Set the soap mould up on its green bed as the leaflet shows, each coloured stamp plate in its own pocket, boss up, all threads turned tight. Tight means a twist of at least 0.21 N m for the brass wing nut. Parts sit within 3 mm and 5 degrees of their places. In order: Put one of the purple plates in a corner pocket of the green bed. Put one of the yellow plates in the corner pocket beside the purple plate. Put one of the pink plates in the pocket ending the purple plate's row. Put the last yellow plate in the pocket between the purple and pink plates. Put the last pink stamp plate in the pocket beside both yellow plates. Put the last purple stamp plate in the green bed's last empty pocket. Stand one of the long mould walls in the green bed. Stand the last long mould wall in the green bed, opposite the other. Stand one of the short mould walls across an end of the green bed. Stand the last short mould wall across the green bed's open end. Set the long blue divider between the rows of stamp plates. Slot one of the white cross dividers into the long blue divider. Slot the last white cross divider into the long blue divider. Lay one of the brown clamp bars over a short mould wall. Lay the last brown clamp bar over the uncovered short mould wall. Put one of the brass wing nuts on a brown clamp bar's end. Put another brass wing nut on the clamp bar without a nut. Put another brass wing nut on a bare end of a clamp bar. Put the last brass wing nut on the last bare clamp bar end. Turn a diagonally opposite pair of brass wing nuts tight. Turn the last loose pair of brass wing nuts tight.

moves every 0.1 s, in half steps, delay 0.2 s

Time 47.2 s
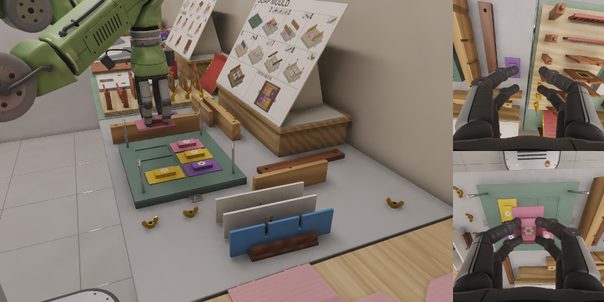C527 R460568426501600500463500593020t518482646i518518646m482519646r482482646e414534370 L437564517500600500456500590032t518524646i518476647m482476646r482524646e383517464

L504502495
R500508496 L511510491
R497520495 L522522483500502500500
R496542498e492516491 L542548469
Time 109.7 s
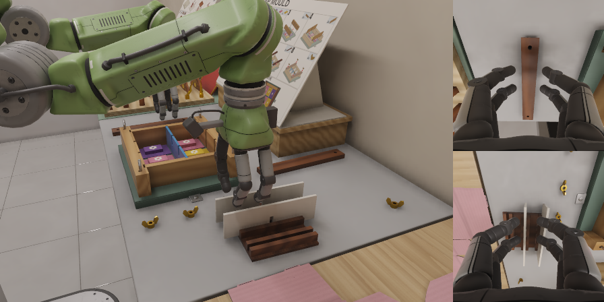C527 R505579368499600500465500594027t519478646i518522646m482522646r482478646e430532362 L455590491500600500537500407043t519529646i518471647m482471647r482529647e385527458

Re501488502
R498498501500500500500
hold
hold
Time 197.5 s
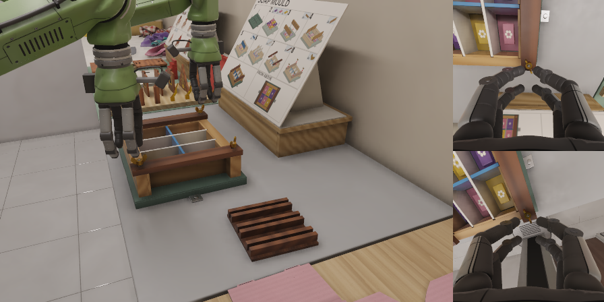C527 R452571394500600500507500400025t519479647i518521647m482521646r482480647e393522347 L485571465500600500462500592012t518514647i518486647m482486647r482514647e410514448

R501524502500492500500 L498520501499502498500
R499526503499508498500t500505500i500495500r500505500 L497524499499514498500
R498520505499530498500t500503499i500496499m500496499r500504499 L498520497500534500500
R499512510500564500500t500508497i500488496m500488496r500512496 L499512489500564500500
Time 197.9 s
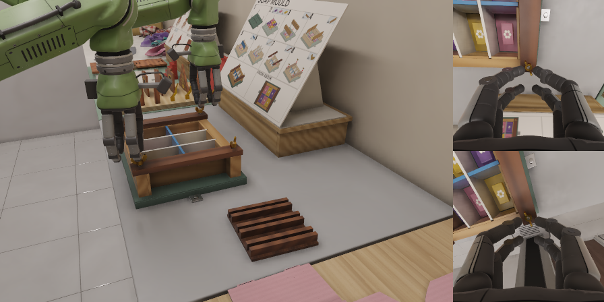C527 R453574394500600500509500400017t519483647i518517647m482517646r482483647e393523347 L485574465500600500463500593012t518514647i518486647m482486647r482514647e410515448

R502504512502592499500t500502499i500497499m500498499r500503499 L498504485500590500500
R505500513502604499500t500505499i500493498m500493498r500507498 L496498484500602500500
R505500513500608500500t500497502i500503502m500505502r500494502 L493498483500604500500
R509500511500608500500i500504502r500495502 L489500485502604499500
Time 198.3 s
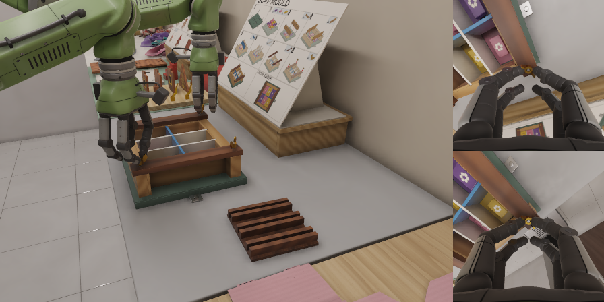C527 R453576396500600500459500409008t519487645i518512645m482510644r482491645e394526348 L486576463500600500514500599013t518514647i518485647m482486647r482514647e410515447

R510500510500608500500t500497502m500505502 L487500489502604499500
R513500506500608500500t500498501i500503501 L483498491500604500500
R514498504500608500500 L483498494500604500500t500500499
R513498499500608500500 L482500496500604500500
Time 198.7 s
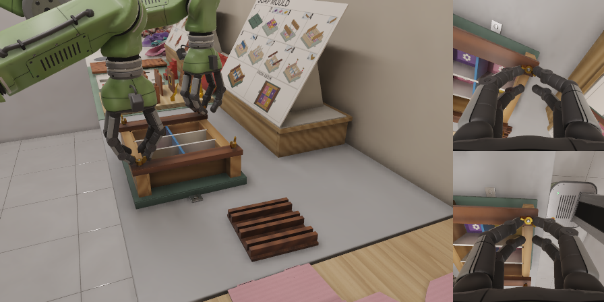C527 R456576399500600500406500466014t518485647i518515647m482514646r482486646e397529351 L484576460500600500579500561013t518515647i518485647m482486647r482514647e408516446

R514498497500606500500t500500499 L483500498500604500500i500501499
R512500493500608500500t500501499i500499500 L482498501500606500500
R512500489499608498500 L482498505500606500500t500499500
R509498488500608500500t500502499 L483498507500604500500
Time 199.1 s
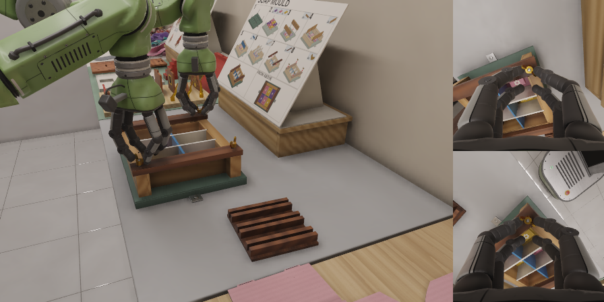C527 R459576399500600500410500543017t518483647i518516647m482514646r482486646e400531353 L481576459500600500599500489014t518515646i518485647m482486647r482514647e405517445

R505498488502592499500i500498499 L486498508500588500500i500501500
R499492498500514500500t500503499 L497492502500512500500
R492484509500428500500i500498499 L508484493500430500500t500498500
R486480512500386500500 L513480490500388500500
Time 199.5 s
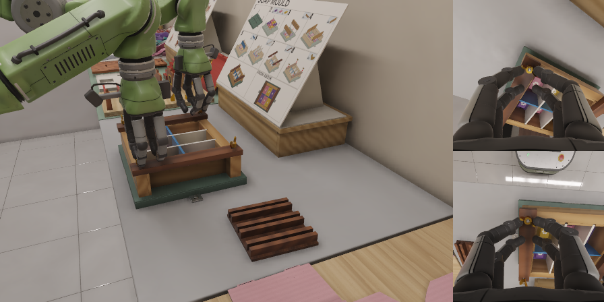C527 R461576397500600500456500590015t518484647i518516647m482514646r482486646e401534353 L478576461500600499573500431014t518515647i518485646m482486647r482514647e402517445

R483482510499380498500t501500500 L515482494500378500500t500500501
R481482506499378498500 L515482498500378500500t500501500
R480484502500378500500 L517482502500380500500i500499500
R480490497500378500500 L516488507500378500500
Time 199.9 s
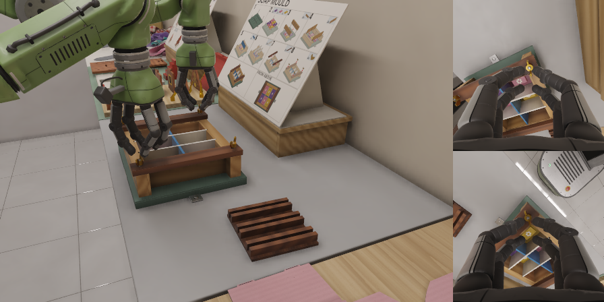C527 R458573399500600500405500531012t518486646i518514647m482514646r482486646e400530353 L481572459500600500600500504012t518514647i518486646m482486647r482514647e405516445

R481496495500378500500 L513494511500378500500
R482498492498380501500 L510498513500378500500
R484498488500380500500 L506498515500378500500
R487500485500378500500 L503498517499380498500
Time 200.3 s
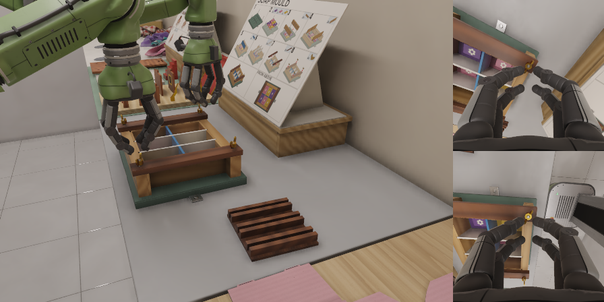C527 R455571398500600500417500445012t519486646i518514647m482514646r482486646e397527351 L485571461500600500559500581013t518515647i518485646m482486647r482514647e409515446

R490500483500378500500 L498498517499380498500
R495498482500380500500 L494498517500378500500
R498500480500380500500 L491500517500378500500
R504512482500378500500 L487512514500378500500
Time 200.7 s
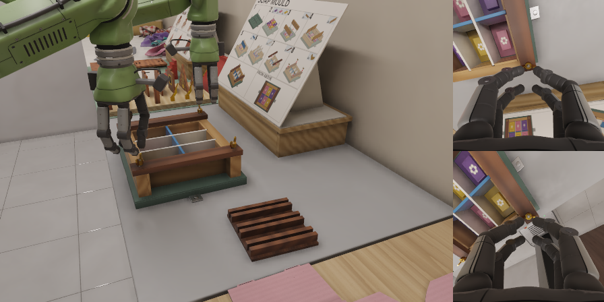C527 R453571395500600500491500400012t519486646i518514647m482514646r482486646e394523348 L486571465500600500474500597013t518515647i518485646m482486647r482514647e410514448

R506522485500394500500 L487522510500396500500
R501524497500478500500 L494524501500478500500
R493522508499568498500 L506520494500568500500
R493512516501612497500 L511510487500612500500
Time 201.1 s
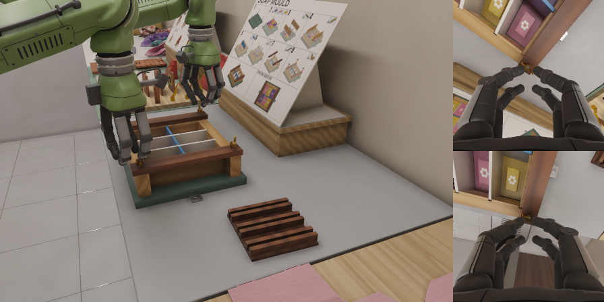C527 R454573392500600500560500420012t519486646i518514647m482514646r482486646e392520347 L484573467500600500416500554013t518515647i518485646m482486647r482514647e409516449

R495504516502622499500t499500500 L505504481500622500500i500501500
R500500516500622500500 L500500479500624500500i500502500
R503500517500622500500 L496500481500622500500
R506500515500622500500 L495500482500620500500
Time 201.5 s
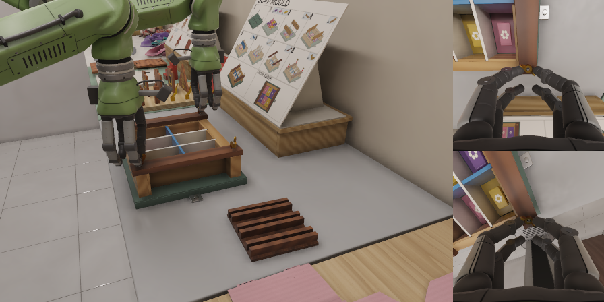C527 R453576395500600500499500400013t519485646i518515647m482514646r482486646e393524347 L486576465500600500466500594015t519515647i518484646m482486647r482514647e410515448

R510500513500622500500 L490500483502622499500i500502500
R513498511500622500500t501501500 L485500486502622499500
R514498508502622499500 L482498489500622500500
R515498503502622499500 L480498493500622500500
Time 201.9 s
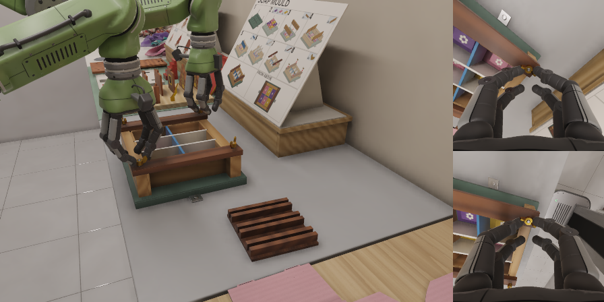C527 R455576398500600499415500447014t518485646i518515647m482514646r482486646e396527350 L485576461500600500562500579014t519515647i518485647m482486647r482514647e409515446

R515500498500622500500 L479500496500622500500
R516500496500622500500t500502500 L479500500500622500500
R514498492500622500500 L480500505500622500500
R511498487500622500500 L482498508500622500500t500499500
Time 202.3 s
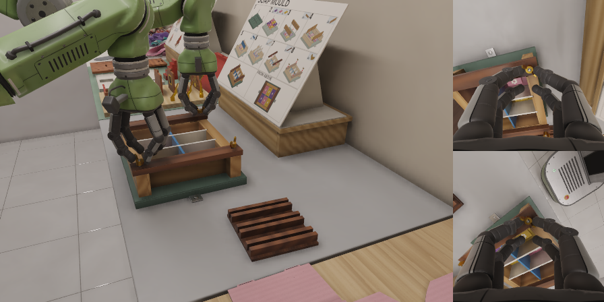C527 R459576399500600500406500533014t518484647i518514647m482514646r482486646e399530352 L481576459500600500600500501013t519515647i518486647m482486647r482514647e406517445

R508500486500614500500 L484498509500614500500
R504500491500572500500t501503499 L490500506500572500500
Re499496498
L497498499500504500500
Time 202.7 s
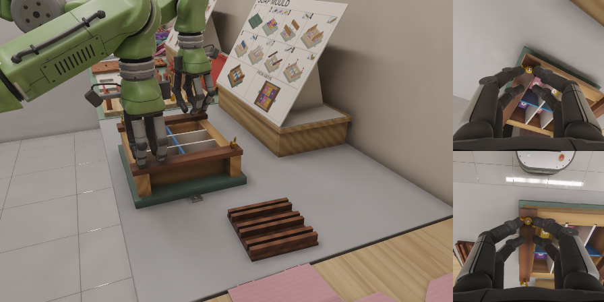C527 R461576396500600500462500592014t518485647i518515647m482514646r482486646e401533353 L478576461500600500568500427013t519515647i518486647m482486647r482514647e402517445

hold
hold
R494490506500450500500 L506492494500450500500
R489484509500402500500t500503499 L512484489500400500500t499499499
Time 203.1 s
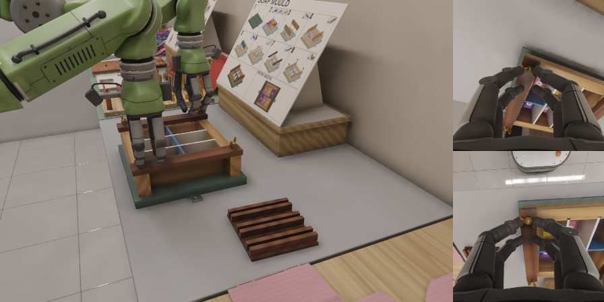C527 R462577396500600500466500594013t519485647i518515647m482514646r482486646e401533353 L478576461500600500565500424013t519515647i518486647m482486647r482514647e402517445

R485482511500380500500t499502499 L515480489500380500500
R483482510500378500500t499499500 L518480495500380500500i500499500
R481482506500378500500 L518482499500380500500t500501501
R480484502500380500500 L515482503500378500500
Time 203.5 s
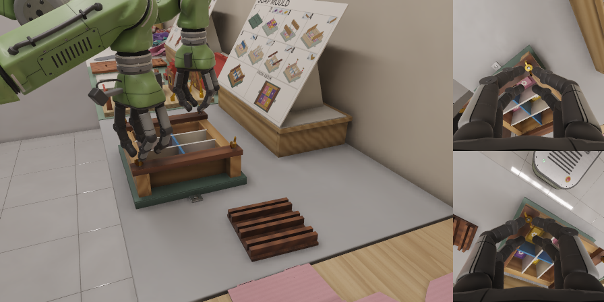C527 R460574398500600500420500560010t519488646i518514647m482514646r482486646e400530353 L480574459500600500596500471011t518514646i518486647m482486647r482514647e404517445

R480488497500380500500t500499500 L513488506499378498500
R481494495500378500500 L513494511499378498500
R482498492500378500500 L510498513500380500500
R484500488500378500500 L507498517500378500500
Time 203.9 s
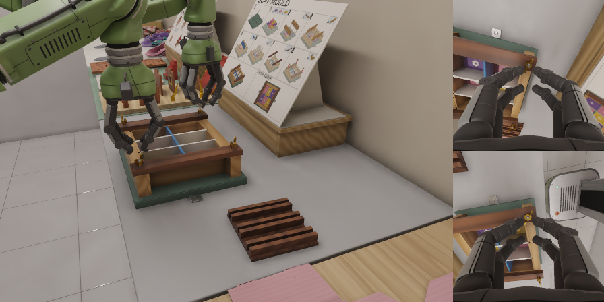C527 R456571398500600500406500465012t518486646i518514647m482514646r482486646e398526351 L484571460500600500576500565013t518515647i518485647m482486647r482514647e408515446

R488500484500380500500 L503498517500378500500
R492500482500380500500 L498498517499378498500
R495498482500380500500 L494498517499380498500
R498500480500378500500 L491500517500380500500
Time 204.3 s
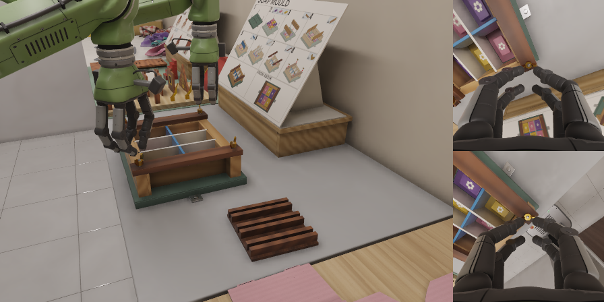C527 R453571396500600500469500405012t518486646i518514647m482514646r482486646e394523348 L486571464500600500496500600013t518515647i518485647m482486647r482514647e411514447

R501512481500378500500 L487510514500378500500
R506524485500394500500 L485522511500394500500
R501526497500478500500 L495526503500478500500
R493520508500568500500 L508520493500568500500
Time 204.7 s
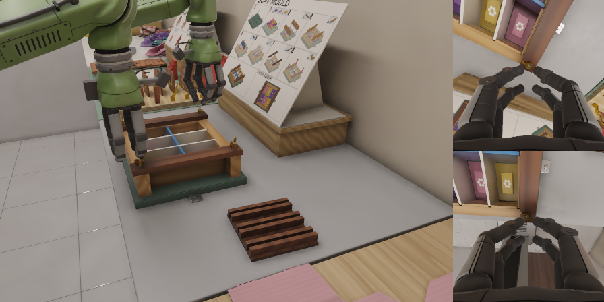C527 R453572392500600500545500411012t518486646i518514647m482514646r482486646e392519346 L485571467500600500427500568013t518515647i518485647m482486647r482514647e410516449

R493510516499612498500 L510510485500612500500
R495502516499622498500 L506504483500622500500
R501500518502622499500 L503500480499622498500t500499499
R504500516502622499500 L498500480499622498500i500501500
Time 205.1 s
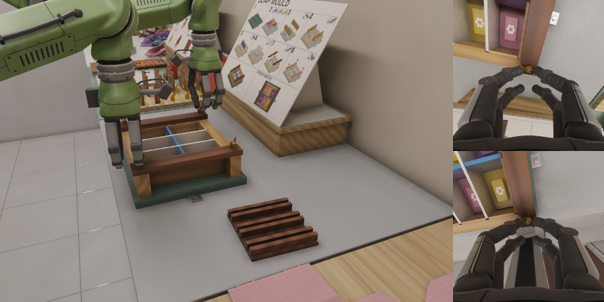C527 R453576393500600500522500402013t518485646i518514647m482514646r482486646e392522347 L485576466500600500446500584014t518515647i518485647m482486647r482514647e410515449

R508500514500622500500 L494500481502622499500
R511500512500622500500 L492500482502620499500t501499500
R514500508500622500500t501501500 L488500484500622500500
R515500506500622500500 L484498488500622500500i500502499
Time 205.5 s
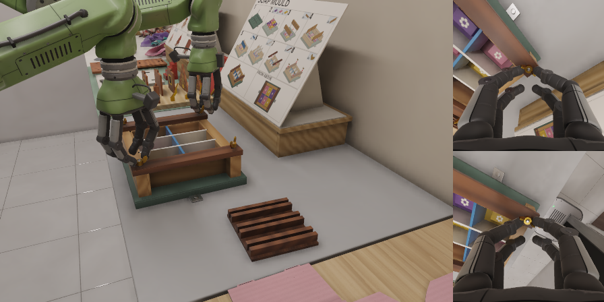C527 R454576398500600500429500430013t518485646i518514647m482514646r482486646e394526349 L486576462500600500543500590014t518515646i518485647m482486647r482514647e410515447

R517500502500622500500 L482498492502622499500
R517498497500622500500 L481500495502620499500
R516500491500622500500 L479498500500622500500
R514500488500622500500e509500504 L479498503500622500500t499499499e487510501
